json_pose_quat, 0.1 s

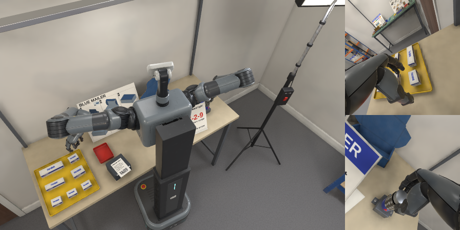R 278 -499 1011, 1 -1 -100, 98 21 1, 39, tips 16 16 124, 26 72 125, 6 72 125, -13 42 57. L 279 490 996, 0 0 -100, 48 -88 0, 71, tips 17 -3 124, 27 -90 125, 6 -90 125, -13 -40 67. Base. Camera -695 363 2290, 56 -32 -76, -44 -89 5
{"right": {"position": [0.278, -0.499, 1.011], "rotation": [0.005, 0.628, 0.779, -0.001], "gripper": 0.039, "thumb": [0.016, 0.016, 0.124], "index": [0.026, 0.072, 0.125], "middle": [0.006, 0.072, 0.125], "ring": [-0.013, 0.042, 0.057]}, "left": {"position": [0.279, 0.490, 0.996], "rotation": [0.002, -0.969, -0.247, 0.001], "gripper": 0.071, "thumb": [0.017, -0.003, 0.124], "index": [0.027, -0.090, 0.125], "middle": [0.006, -0.090, 0.125], "ring": [-0.013, -0.040, 0.067]}, "base": [0.000, 0.000, 0.000]}

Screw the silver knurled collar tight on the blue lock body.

{"right": {"gripper": 0.045, "thumb": [0.017, 0.016, 0.124], "index": [0.027, 0.077, 0.125], "middle": [0.006, 0.078, 0.124], "ring": [-0.013, 0.042, 0.063]}, "left": {"thumb": [0.016, -0.003, 0.124], "index": [0.028, -0.090, 0.125]}}
